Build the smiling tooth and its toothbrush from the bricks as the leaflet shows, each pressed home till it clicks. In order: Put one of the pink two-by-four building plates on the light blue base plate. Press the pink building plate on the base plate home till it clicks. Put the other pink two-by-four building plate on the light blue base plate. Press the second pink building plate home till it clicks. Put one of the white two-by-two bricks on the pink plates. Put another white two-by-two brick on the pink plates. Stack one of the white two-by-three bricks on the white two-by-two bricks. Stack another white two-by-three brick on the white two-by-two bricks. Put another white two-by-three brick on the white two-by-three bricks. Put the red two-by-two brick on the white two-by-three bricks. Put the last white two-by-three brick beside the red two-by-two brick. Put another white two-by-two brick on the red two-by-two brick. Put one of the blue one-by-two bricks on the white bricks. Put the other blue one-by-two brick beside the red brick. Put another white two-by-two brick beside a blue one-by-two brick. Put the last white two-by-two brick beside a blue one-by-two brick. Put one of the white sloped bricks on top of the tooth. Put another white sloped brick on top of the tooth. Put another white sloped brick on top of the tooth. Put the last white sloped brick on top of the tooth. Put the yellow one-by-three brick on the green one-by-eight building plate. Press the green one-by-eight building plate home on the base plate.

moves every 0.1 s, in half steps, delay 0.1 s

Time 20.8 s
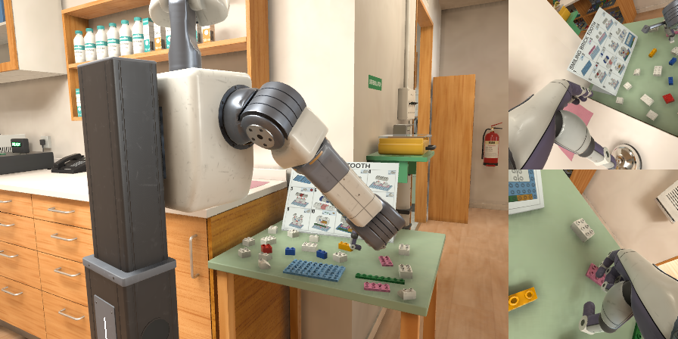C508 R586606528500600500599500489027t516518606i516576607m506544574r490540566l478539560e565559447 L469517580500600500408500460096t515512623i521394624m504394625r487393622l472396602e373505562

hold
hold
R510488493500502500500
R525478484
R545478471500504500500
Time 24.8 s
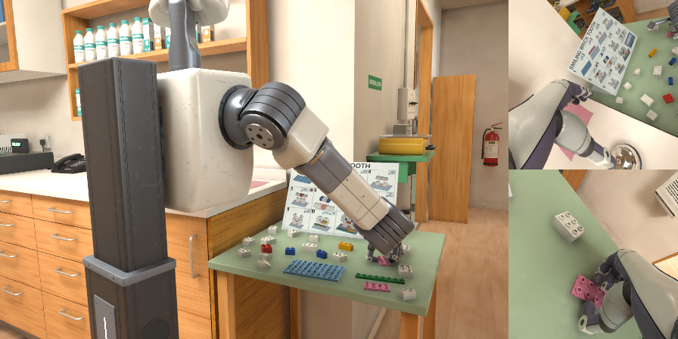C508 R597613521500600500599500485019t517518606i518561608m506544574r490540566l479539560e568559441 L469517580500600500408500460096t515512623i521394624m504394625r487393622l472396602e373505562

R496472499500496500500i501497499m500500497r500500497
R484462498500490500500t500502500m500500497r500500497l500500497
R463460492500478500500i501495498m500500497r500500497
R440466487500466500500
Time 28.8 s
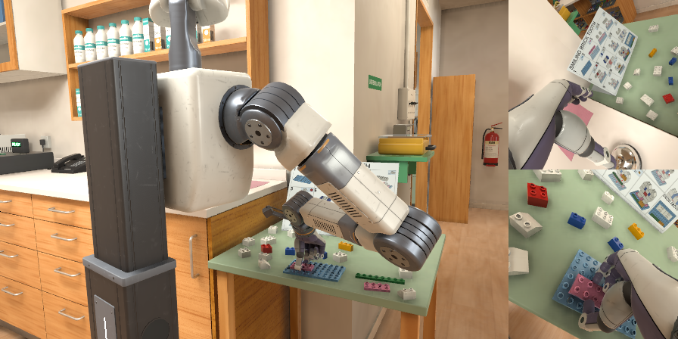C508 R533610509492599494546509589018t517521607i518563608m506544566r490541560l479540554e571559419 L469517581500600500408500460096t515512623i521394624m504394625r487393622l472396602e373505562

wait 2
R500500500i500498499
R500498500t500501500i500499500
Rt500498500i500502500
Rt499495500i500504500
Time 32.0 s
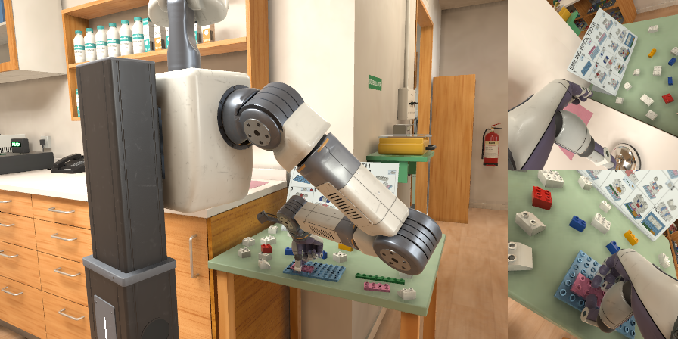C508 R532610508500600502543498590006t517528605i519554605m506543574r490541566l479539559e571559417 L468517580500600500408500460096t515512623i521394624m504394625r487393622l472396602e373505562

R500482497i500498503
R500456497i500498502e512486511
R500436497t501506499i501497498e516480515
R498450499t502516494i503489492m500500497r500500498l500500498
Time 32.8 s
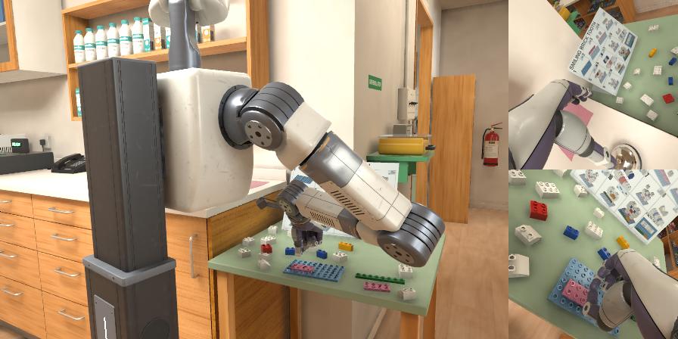C508 R532600508500600500543500590000t518535605i520550607m506543574r490540565l479539559e573557419 L469517581500600500408500460096t515512623i521394624m504394625r487393622l472396602e373505562

Rt500504500 Lm500501500
Rt500505500 Li498500500m500515500r500508501l500501501
Rt500505500 Li496500500m500547485r500538496l502520507
Rt500505500 Li495500500m501556465r502563471l505552499
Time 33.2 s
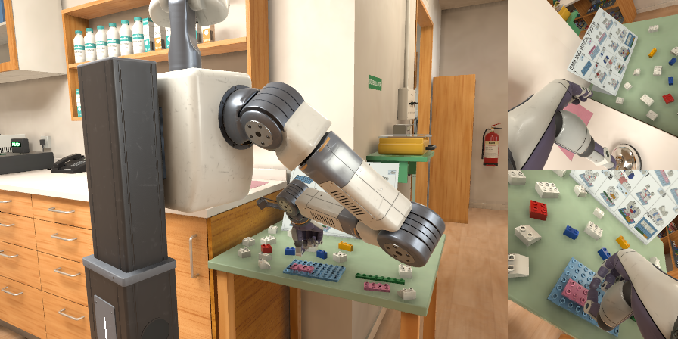C508 R532600508500600500543500590000t518538606i519551608m506543574r490540566l479539560e573557419 L469517580500600500408500460096t515512623i521394624m504397625r487394622l472396602e373505562

Rt501506496i501493496m500500499r500501500l500500499 Li496500500m502544453r502555450l507563472
Rt502515489i503485489m500500497r500501498l500500497 Lm502519463r502529450l505544452
Rt504522482i505478482r500500497l501500497 Lr501507474l502515459
Rm500500497r500500497 Lm501501493r501501494l500500480
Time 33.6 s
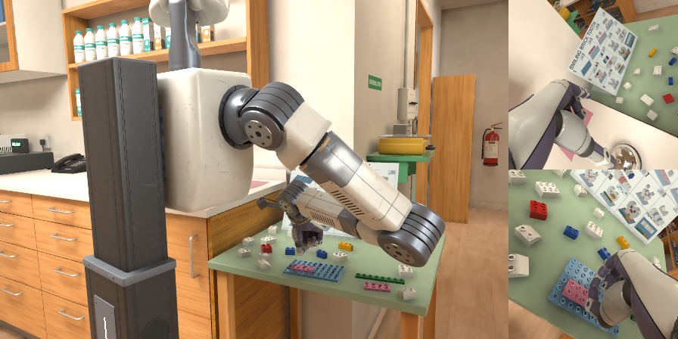C508 R532600508500600500543500590000t517541606i519551607m506543573r490540565l479539559e573557419 L469517580500600500408500460072t515512623i516395624m506455581r489460577l479461580e373505562

Ri505480483m500500497r500500497l501501497 Lr501500498
R506494495t503518486i504484486l500500499 Lr500499496l501500498
R521484486500498500500t501504496i501501496m500500501r499500501l500500501
R543480470500496500500t499482500i498521500r499500503
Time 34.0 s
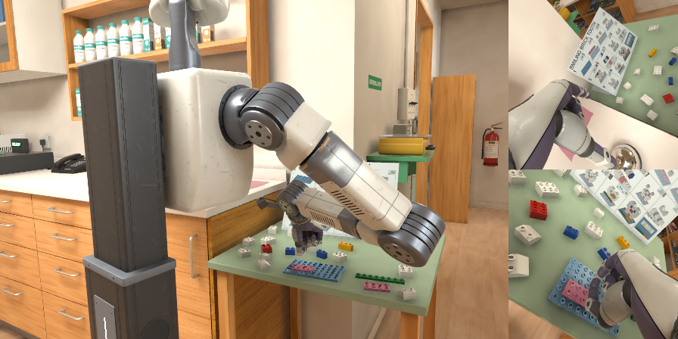C508 R533600507500600500543500590000t517541606i520550607m507544570r491540562l479540555e573556419 L469517581500600500408500460072t515512623i515395624m507456574r490460568l479461560e373505562

R568484453500492500500t498477500i497528501r500500504
R586492440500490500500t498476502i497524502m500500503r500500502l500500502
R601498429500488500500i498511501r500500502
R609506422500486500500i499502500l500500502e525390384
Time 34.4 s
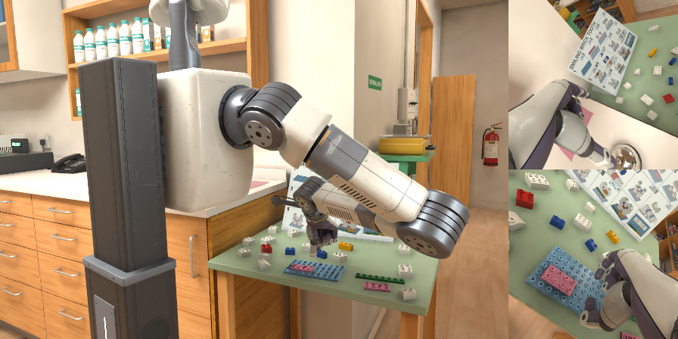C508 R544597500500600500539500592023t516521606i517575608m507544572r490540565l479539558e579547406 L469517581500600500408500460072t515512623i515395624m507456574r490460566l479461560e373505562

R614514418500486500500t500499500
R607520425500488500500
R596528432500490500500i500499500
R571534449502492501500
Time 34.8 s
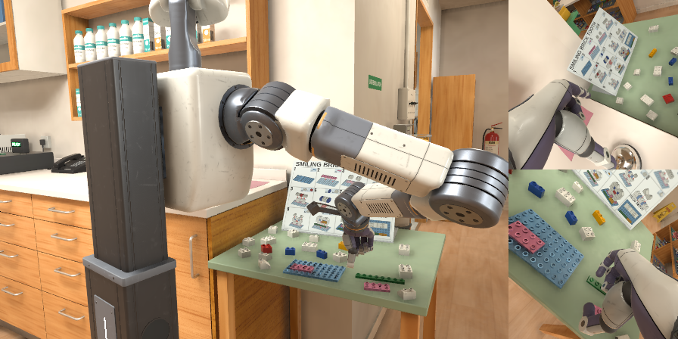C508 R565599485500600500531500595029t516517607i516577608m507543574r490540566l479539559e582527386 L469517580500600500408500460072t515512623i515395624m507456574r490460566l479461560e373505562

R545542467500494500500t500501500i500499500
R521536486
hold
hold
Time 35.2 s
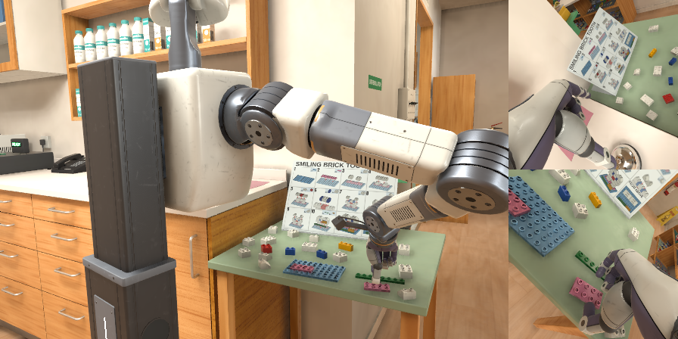C508 R575606478500600500526500596027t516518607i516576608m507543574r490540566l479539559e581522380 L469517580500600500408500460072t515512623i515395624m507456574r490460566l479461560e373505562

hold
R500500500
hold
R500506500
R500516500
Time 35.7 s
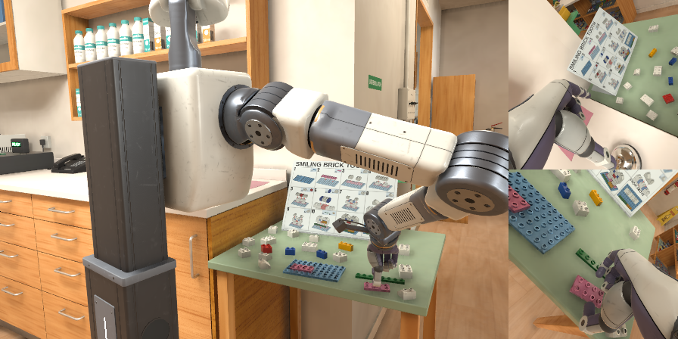C508 R576607477500600500527500596027t516518607i516576608m507543574r490540566l479539559e581522380 L469517580500600500408500460072t515512623i515395624m507456574r490460566l479461560e373505562

R500524500502500501500
R502528501
R500526500
R500522500
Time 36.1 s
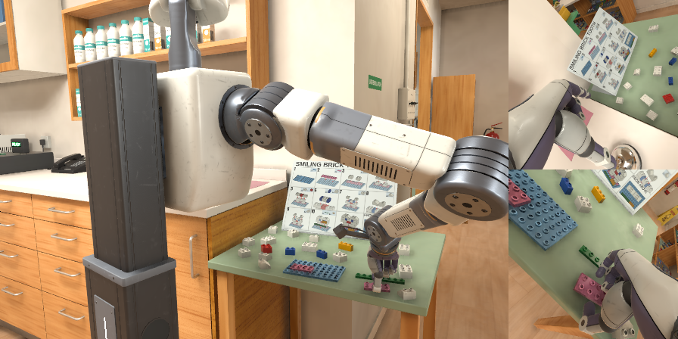C508 R576611478500600500527500596027t516518607i516576608m507543574r490540566l479539559e581524381 L469517580500600500408500460072t515512623i515395624m507456574r490460566l479461560e373505562

R500514500
hold
hold
R500502503t501505500i500495500
R501502506497500500500
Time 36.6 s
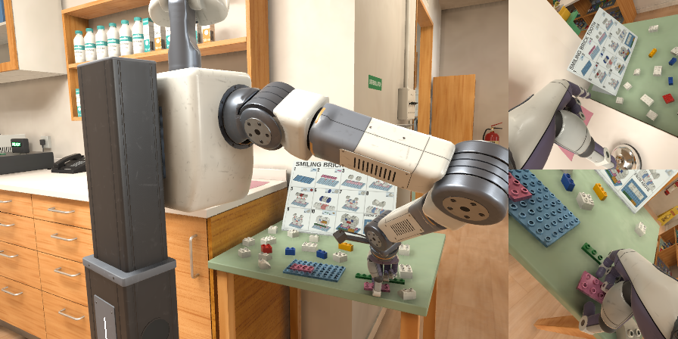C508 R576613478500600501527499596027t516518606i516576607m507543574r490540566l479539559e580526382 L468517580500600500408500460072t515512623i515395624m507456574r490460566l479461560e373505562

hold
Ri500495501
Ri500496501
Rt500501500i500496501
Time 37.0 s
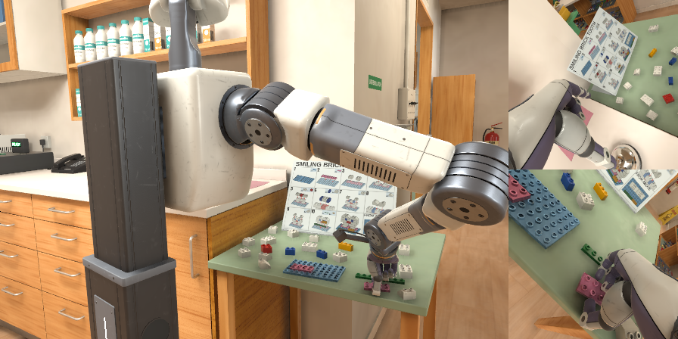C508 R576613479500600500527500596020t517523606i517571607m507543574r490540566l479539559e581526382 L469517581500600500408500460072t515512623i515395624m507456574r490460566l479461560e373505562

R501502498t500496500i501495500
Ri501495500
Rt500502499i500499499
Rt500506499i500499499m500500497r500500497l500500498
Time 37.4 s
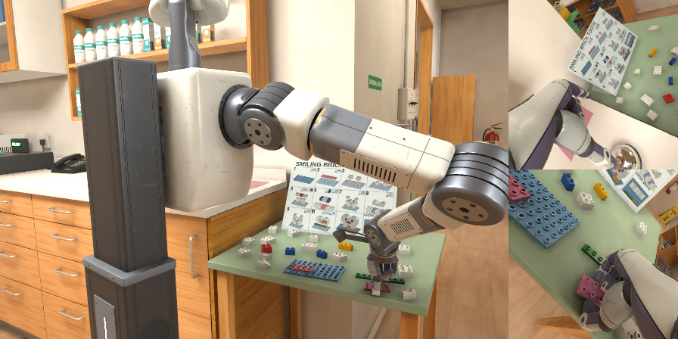C508 R576613478500600500527500596019t517520606i518565607m507543574r490540566l479539559e581526382 L469517580500600500408500460072t515512623i515395624m507456574r490460566l479461560e373505562

Rt500506499
Ri500498500m500500497r500500497l501500497
Rm500500497r500500497
R502498501m500500497r500500497l501501498
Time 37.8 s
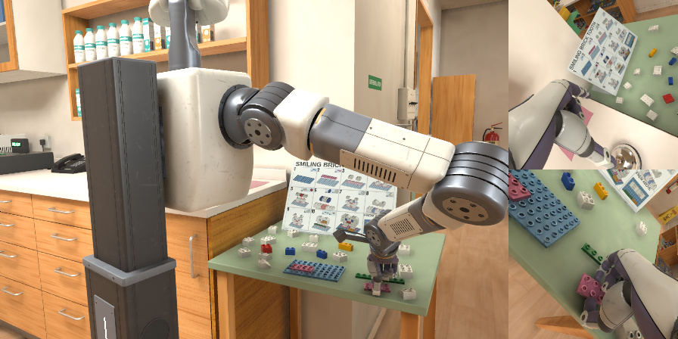C508 R576613478500600500527501596016t517524606i517567607m507544571r490540563l479539557e581526382 L469517580500600500408500460072t515512623i515395624m507456574r490460566l479461560e373505562

R500490500m500500497l500500498
R499476502
R491462508500502500500m500501498r500501498l500501498
R480454517500504500500
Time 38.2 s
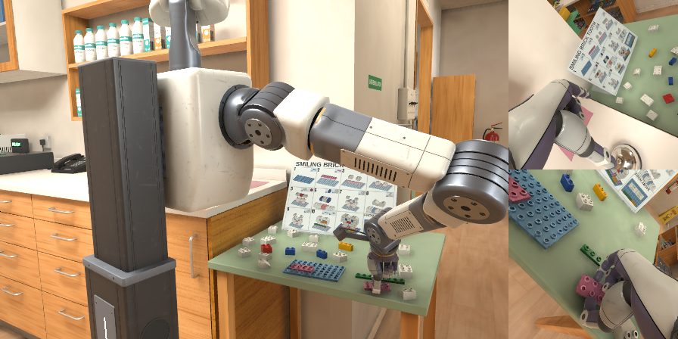C508 R576611478500600499527501596016t517525606i517567608m507544568r490540561l479539555e581525382 L469517580500600500408500460072t515512623i515395624m507456574r490460566l479461560e373505562

R459456531500508500500
R441464545500510500500
R423474559500514500500e505556556
R415482566500516500500
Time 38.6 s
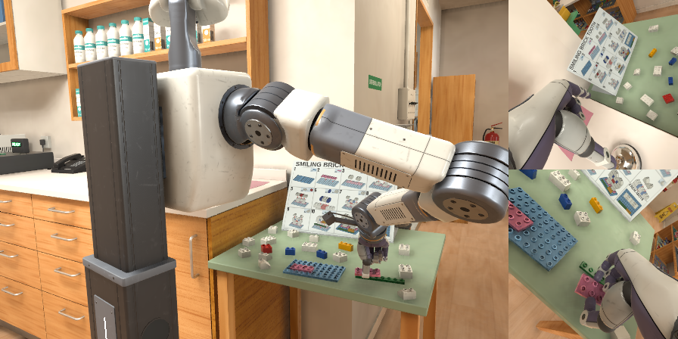C508 R569603483500600500531500595016t517525606i517567608m507545566r490541559l479541553e581527384 L469517580500600500408500460072t515512623i515395624m507456574r490460566l479461560e373505562

R414490568501516498500
R419502561500514500500
R434516548500510500500
R452526537500508500500
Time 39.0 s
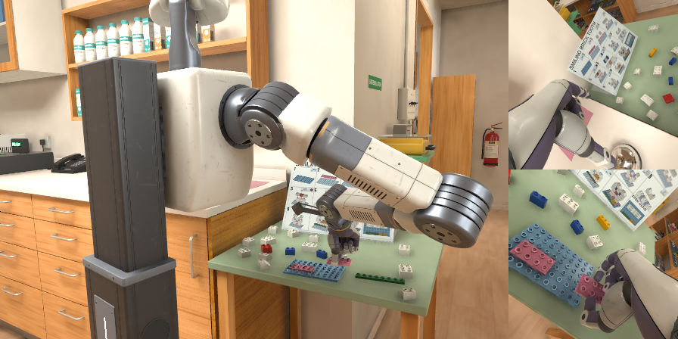C508 R553601496500600500540500592016t517525606i517567608m507545566r490541559l479541553e580542399 L469517581500600500408500460072t515512623i515395624m507456574r490460566l479461560e373505562

R473534519
R490532507
R499522502
hold
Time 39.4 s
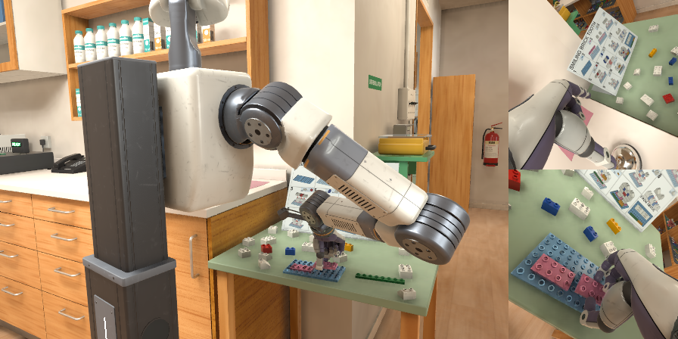C508 R546607501500600500544500590016t517525606i517567608m507545566r490541559l479541553e576550405 L469517581500600500408500460072t515512623i515395624m507456574r490460566l479461560e373505562

R500502500
Ri501496498r500501500
hold
R499502502499502502500
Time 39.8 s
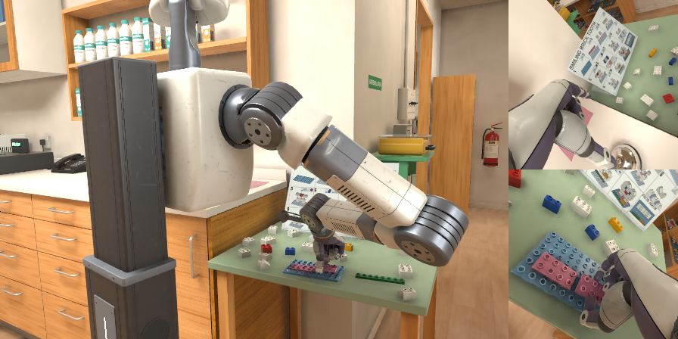C508 R546608501500600500544500590016t517525606i517567608m507545566r490541559l479541553e576551405 L469517580500600500408500460072t515512623i515395624m507456574r490460566l479461560e373505562

R496510505497504508500
R495512506497504510500e502502511
R496510505e504500508
R499508502
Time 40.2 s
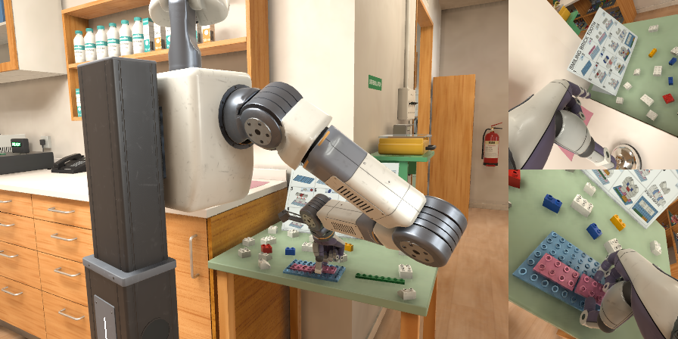C508 R546609501496600498545503589016t517525606i518567608m507545566r490542559l479541553e576551406 L469517580500600500408500460072t515512623i515395624m507456574r490460566l479461560e373505562

R500508500
R498506499
R498506499
hold
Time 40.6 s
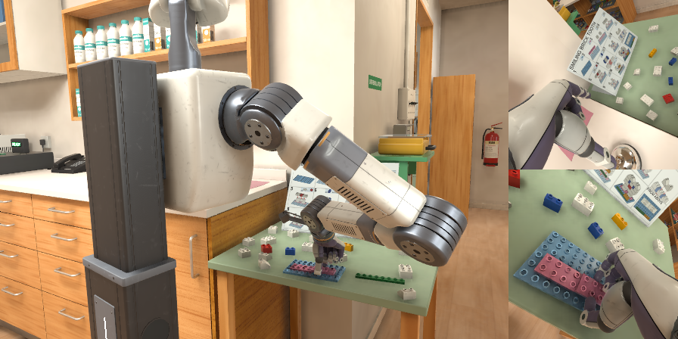C508 R545610501495600499545503589016t517525606i518567608m507545566r490542559l479541553e576551407 L469517580500600500408500460072t515512623i515395624m507456574r490460566l479461560e373505562

hold
R500500500500502500500
R498496499t499500500
R498498499500502500500
R500502500
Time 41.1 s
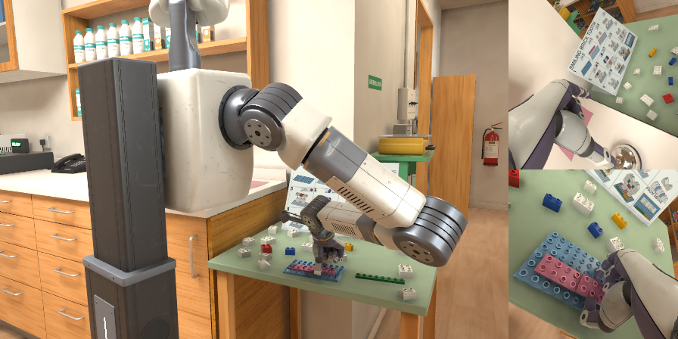C508 R545610501495600499546503589016t517525606i518567607m507545566r490542559l479541553e576552407 L469517580500600500408500460072t515512623i515395624m507456574r490460566l479461560e373505562

hold
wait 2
R500500500i500497499
Ri500499500
Rt500499500i500501500
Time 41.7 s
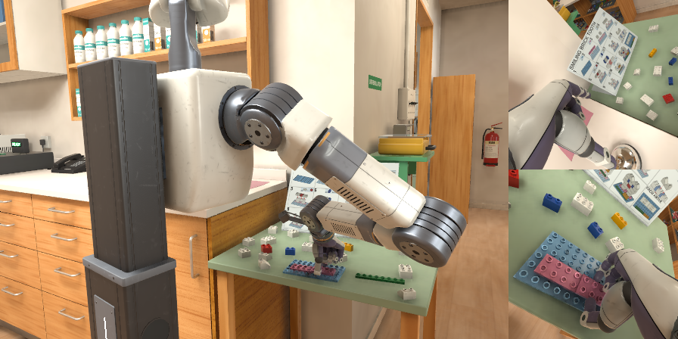C508 R545610501495600499546503589017t516524607i517567607m507545566r490542559l479541553e576552407 L469517580500600500408500460072t515512623i515395624m507456574r490460566l479461560e373505562

R500498500t500496500i500503500
R500492500t499494500i500506500
R500486500t500496500i499507500m500499504r500500502l500499502
R500482500m500499505r500500503l500498503
R501482498m500500506r499501503
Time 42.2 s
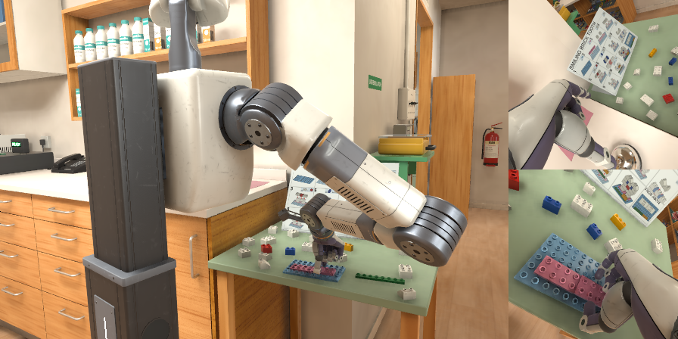C508 R545609501495600499546503589025t516519606i517573607m507544568r490542560l479540554e576551407 L469517580500600500408500460072t515512623i515395624m507456574r490460566l479461560e373505562

R500486500m500500504r500500502l501499503
Rm500500503r500500502
hold
Rr500500502l500500502
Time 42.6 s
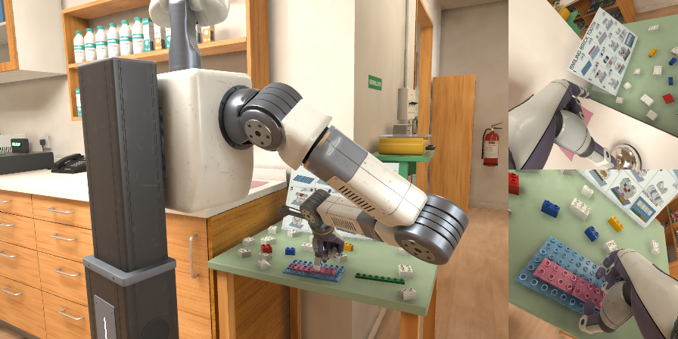C508 R545606501495600499546503589025t516519606i517574607m507544574r490542564l479539558e577551407 L469517580500600500408500460072t515512623i515395624m507456574r490460566l479461560e373505562

Rr500499501
R504502498500498497500t501505500i500495501r500498502
R506506495502494491500
R509508494503494490500
R504506495i501495500
Ri501494500
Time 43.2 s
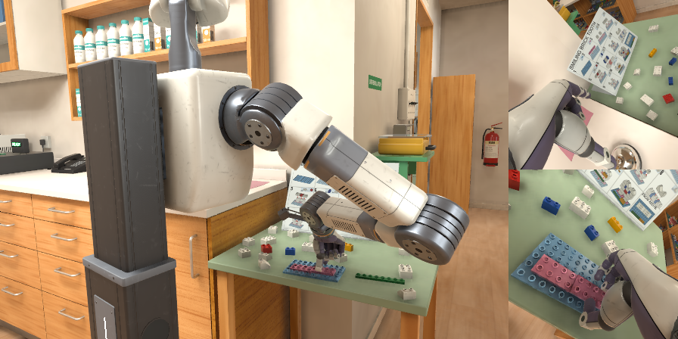C508 R546607501500600499544501590019t517523606i517570608m507544574r490540566l479539559e577551406 L469517580500600500408500460072t515512623i515395624m507456574r490460566l479461560e373505562

Rt500502500
R500500500t500503500i500495500
Rt500504500i500494500
R500504500t501504500
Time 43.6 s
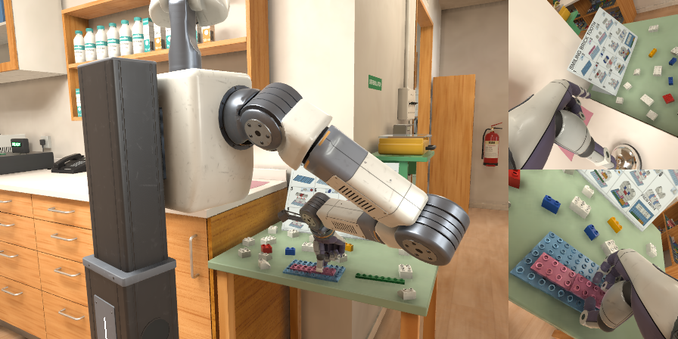C508 R547607500500600500544500590014t517525607i518564608m507544574r490540566l479539559e577551405 L469517580500600500408500460072t515512623i515395624m507456574r490460566l479461560e373505562

R500510500t501504500i501494500
R500516500t501504500i501494500
R500522500t500504500i501495500
R500530497t500504500i501495501
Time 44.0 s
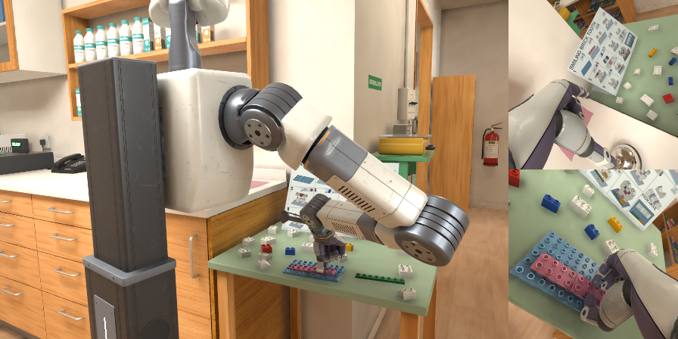C508 R547608501500600500544500590005t518530607i519557608m507544574r490540566l479539559e576551405 L469517580500600500408500460072t515512623i515395624m507456574r490460566l479461560e373505562

R498536496t499504501i500496501
R498536493
R498534493t500504501
R499520492
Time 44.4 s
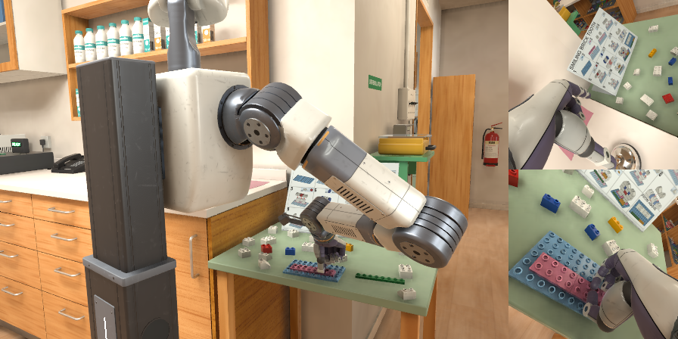C508 R547610502500600502544498590000t517535605i520551605m507544574r490540566l479539559e576551405 L468517580500600500408500460072t515512623i515395624m507456574r490460566l479461560e373505562

R499494492t500503502e507492500
R498468493t500503501e513482502
R498442496t500504500
R498440499t500505500
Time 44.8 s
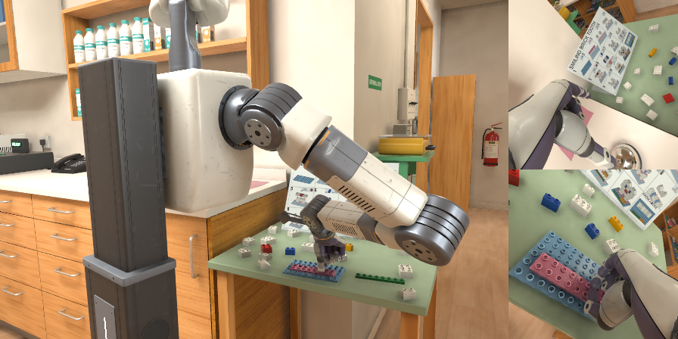C508 R547608501500600500544500590000t517538607i519551608m507544574r490540566l479539559e577550405 L469517581500600500408500460072t515512623i515395624m507456574r490460566l479461560e373505562

R498466499t501504498i501496498
Rt502513492i503487491m500500498r500501498l500501498
Rt504521484i505480484m500500497r500500497l501500497
Rt504523482i505479482m500500497r500500497l501500497
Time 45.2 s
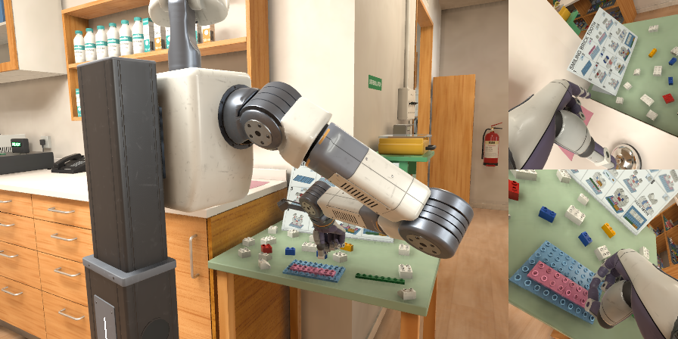C508 R547600501500600500544500590000t518540606i519551608m507544574r490540566l479539559e578548406 L468517580500600500408500460072t515512623i515395624m507456574r490460566l479461560e373505562

Rt503520485i504482485m500500498r500500498l501500498
Rt503516492i502489495
Rt502498509i498506513m499500500
Rt495472519i495539520m499500502r500500502l500500501
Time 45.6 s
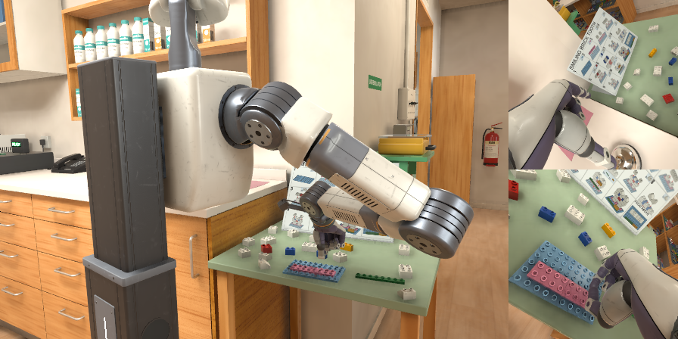C508 R547600501500600500544500590000t517541607i519550608m507544571r490540562l479539556e578548406 L469517580500600500408500460072t515512623i515395624m507456574r490460566l479461560e373505562

Rt493450515i496555513l500500502
Rt496454508i498544503m500500502
Rt501472499i500523495m500500502r500500502l500500502
Rt503487497l500500502
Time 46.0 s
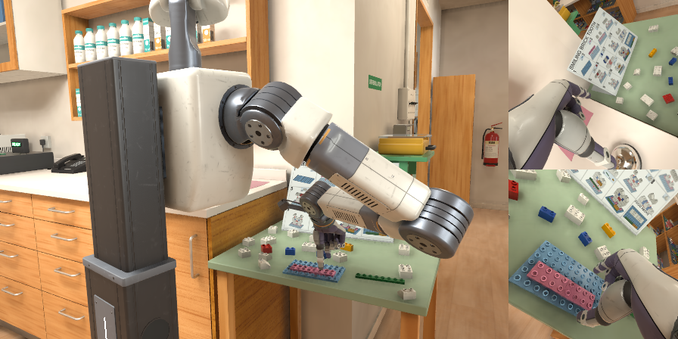C508 R547600501500600500544500590057t512500625i515600626m506544572r490540564l479539558e578548406 L469517580500600500408500460072t515512623i515395624m507456574r490460566l479461560e373505562

hold
hold
Rt500499500
Ri500504499
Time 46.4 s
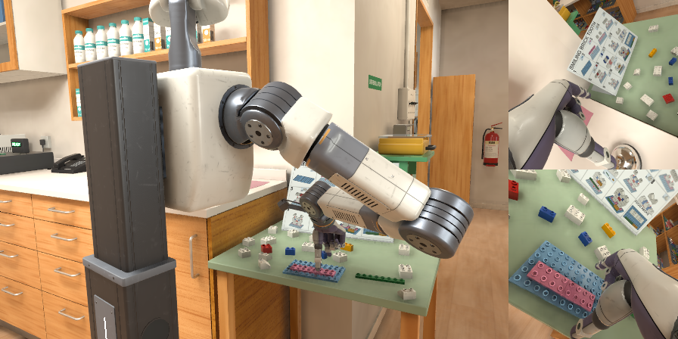C508 R547600501500600500544500590071t515487623i515602625m506544574r490540566l479539560e578548406 L469517580500600500408500460072t515512623i515395624m507456574r490460566l479461560e373505562

Ri500503499
hold
R500498500t500506502i500494502
R504492505500502500500t500512502i500484502
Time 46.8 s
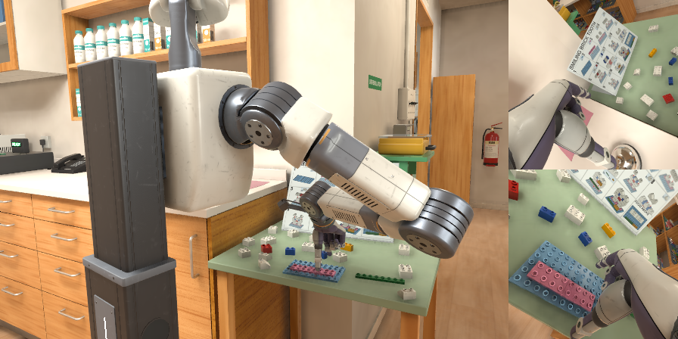C508 R547600501500600500544500590072t515487623i515605624m506544574r490540566l479539560e578548406 L469517580500600500408500460072t515512623i515395624m507456574r490460566l479461560e373505562

R509484512500506500500
R515480524500514500500t500512500i500489500
R522482534500522500500t500509499i500492499
R529486547500528500500t500509499i500491499
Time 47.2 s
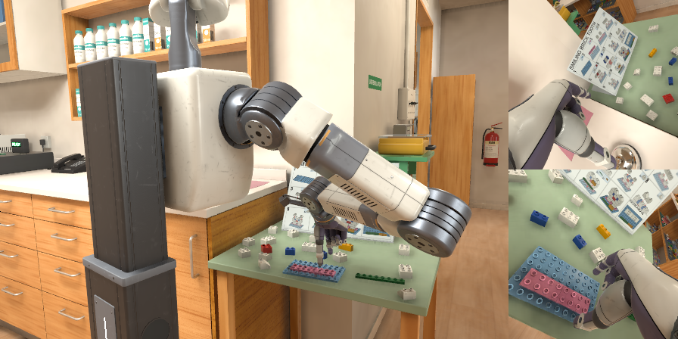C508 R549597503500600500549500587050t515502625i515588626m506544574r490540566l479539560e579548408 L469517580500600500408500460072t515512623i515395624m507456574r490460566l479461560e373505562

R535490557500534500500t500511500i500496500
R539496565500540500500t501513500i501489500m500500499r500500499l500500499
R544500568500542500500t500504500i500497500m500500501r499500500l500499500e485522579
R542506567501540498500t500504500i500493500m501500500l501500500e485518576
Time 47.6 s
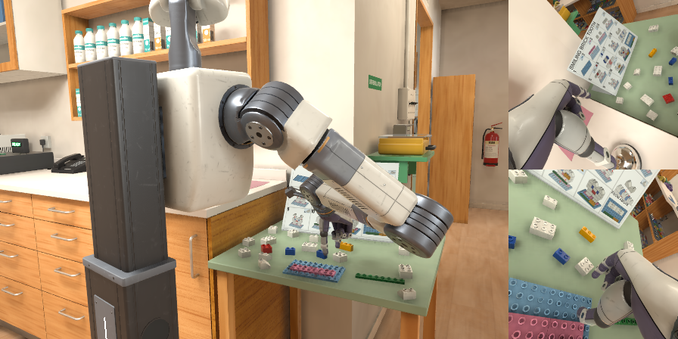C508 R555596514500600500568500573031t515515624i515578626m506544573r490540565l479539559e576553419 L469517580500600500408500460072t515512623i515395624m507456574r490460566l479461560e373505562

R540512560501538498500t499499500i499503500m500500501r500500501l500500501e483514570
R530518550500532500500i500502500
R524522538500524500500t500499500
R515526524500514500500
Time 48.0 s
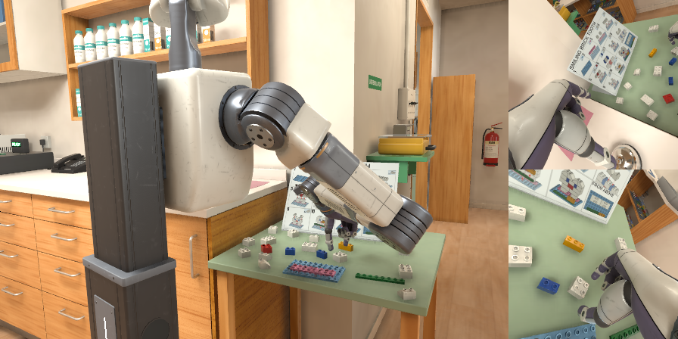C508 R562598525499600500583501555031t515515624i515579625m506544574r490540566l479539560e573556433 L469517581500600500408500460072t515512623i515395624m507456574r490460566l479461560e373505562

R507524510501506498500
R503518502
hold
hold
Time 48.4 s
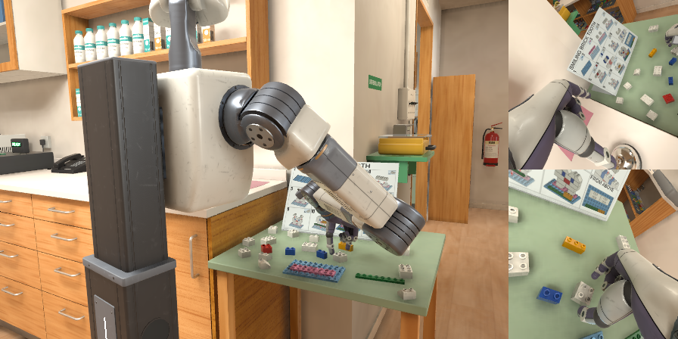C508 R564602528500600500586500552032t515514624i515579625m506544574r490540566l479539560e571557436 L469517580500600500408500460072t515512623i515395624m507456574r490460566l479461560e373505562

hold
R499514502t500505500i500495500
R499528502
R498532499t500505500i500495500
R498522499t500504500i500495500
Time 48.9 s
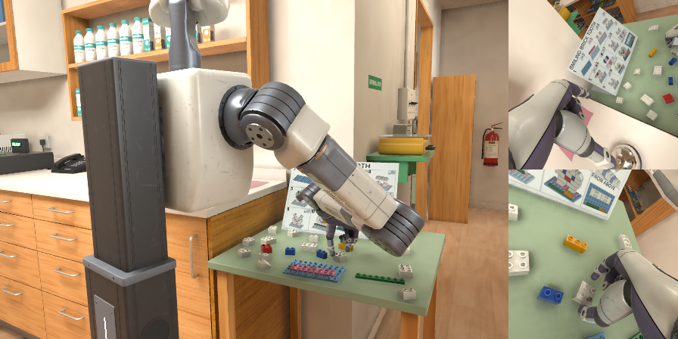C508 R564605528500600500586500552027t515517624i515576625m506544574r490540566l479539560e570558435 L469517580500600500408500460072t515512623i515395624m507456574r490460566l479461560e373505562

R500512500t500504500i500495500
Rt500504500i500495500
Rt500504500i500495500
Rt500504500i500495500
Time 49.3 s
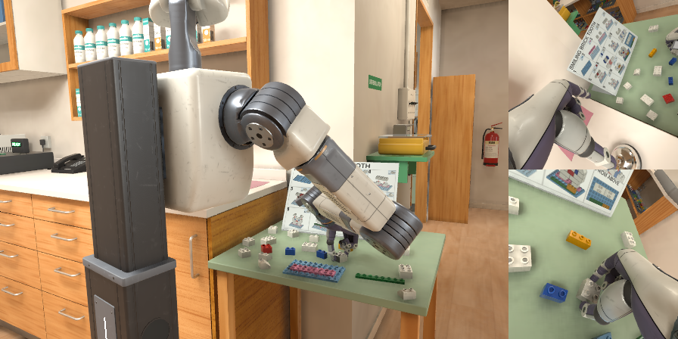C508 R564608528500600500586500552020t515522624i515571625m506544574r490540566l479539560e569559435 L469517580500600500408500460072t515512623i515395624m507456574r490460566l479461560e373505562

Rt500504500i500495500
R500496500t500501500i500498500
R500478497t501517495i502483494m500500498r500500498l500500498
R496458492500496500500t503533487i505467486m500500497r500500497l501500497
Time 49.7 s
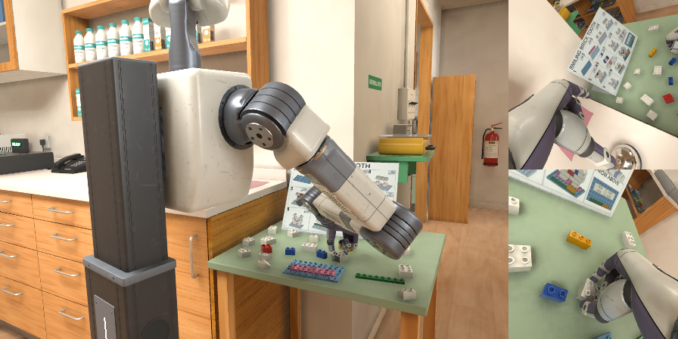C508 R564607528500600500586500552017t515524625i515568626m506544574r490540566l478539560e569559435 L469517580500600500408500460072t515512623i515395624m507456574r490460566l479461560e373505562

R480444467500482500500t505544479i507458477m500500497
R460446437500464500500i507460478m500500497r500500497l501501497e536470439
R440460407500446500500i507459477m500500497r500500497
R431476393500436500500i507458477m500500497l501500498
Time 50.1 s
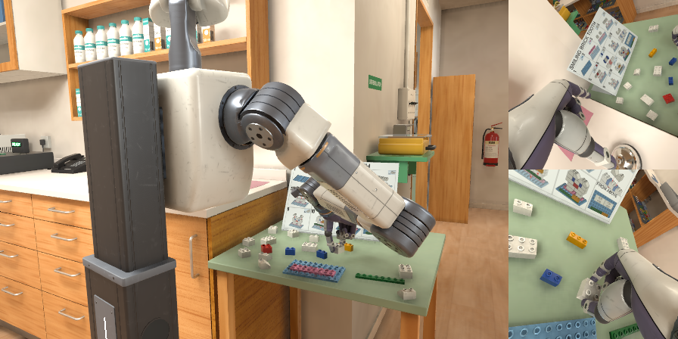C508 R559598520500600500577499564013t514527624i516566625m506544571r490540563l479540556e573556429 L469517581500600500408500460072t515512623i515395624m507456574r490460566l479461560e373505562

R433498397499438502500m500500497r500500497l500500498
R441516413499446502500
R464534445499466502500m500500497r500500497l500500498
R482542474499484502500
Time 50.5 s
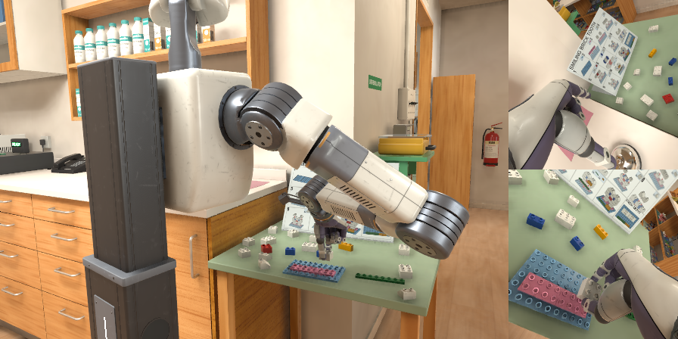C508 R547597502500600500547499588013t514528624i516567625m506544567r490540559l479540554e578549409 L469517580500600500408500460072t515512623i515395624m507456574r490460566l479461560e373505562

R498530496t507541480m500500497r500501498l500501498
hold
hold
Rt506541480m500501498r499501499l500501499
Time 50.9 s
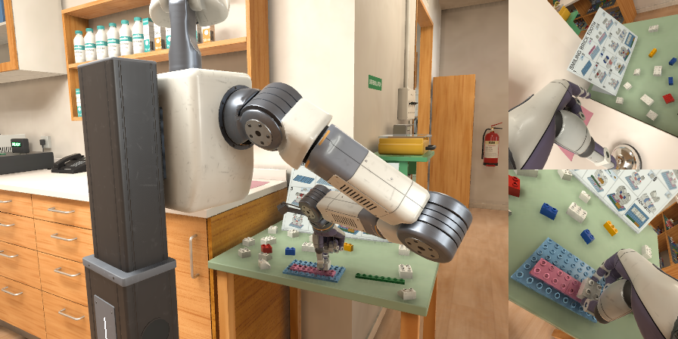C508 R546602500500600500544500590013t515528624i515567625m506544564r491541557l479541552e577549405 L469517581500600500408500460072t515512623i515395624m507456574r490460566l479461560e373505562

hold
R498502499
R498504499503500500500r500502499e501496498
R497506498
R498506499503500500500
